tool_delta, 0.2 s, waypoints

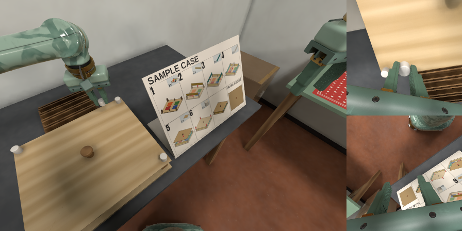R 291 210 243, 1 100 -1, -97 0 -24, 52. L -249 371 356, 0 100 2, -97 0 -26, 20. Base. Head 0 52. Camera 516, 0 79 62, 100 0 0

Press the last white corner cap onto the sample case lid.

R500500500 L546493500500501512480 B500500500
